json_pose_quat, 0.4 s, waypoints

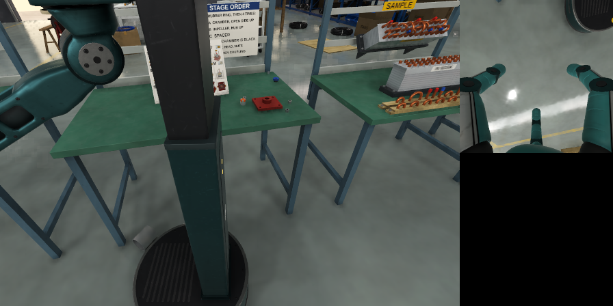R 598 275 928, 0 0 -100, -75 66 0, 116, tips 0 -66 153, 57 33 153, -57 33 153. Base. Camera -215 501 1328, 3 -79 -62, -100 -1 -3
{"arm": {"position": [0.598, 0.275, 0.928], "rotation": [0.002, -0.414, 0.910, 0.000], "gripper": 0.116, "thumb": [0.000, -0.066, 0.153], "index": [0.057, 0.033, 0.153], "middle": [-0.057, 0.033, 0.153]}, "base": [0.000, 0.000, 0.000]}

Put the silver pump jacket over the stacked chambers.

{"arm": {"position": [0.598, 0.275, 0.829], "index": [0.058, 0.033, 0.153], "middle": [-0.058, 0.033, 0.153]}}
